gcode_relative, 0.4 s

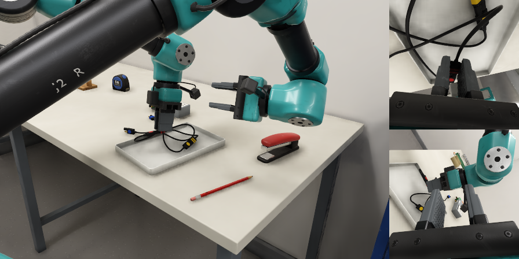R 590 -373 986, -2 100 -4, 36 4 93, 34. L 627 -207 865, -27 -4 -96, -59 -79 20, 16. Camera -87 -621 1214, 84 38 -40, 42 -91 2

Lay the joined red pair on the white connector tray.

T1 G91 G1 X0.1 Y0.1 Z0.0
T2 G91 G1 X0.1 Y0.0 Z-34.1 A8.6 B-2.8 C-3.2 S0.0
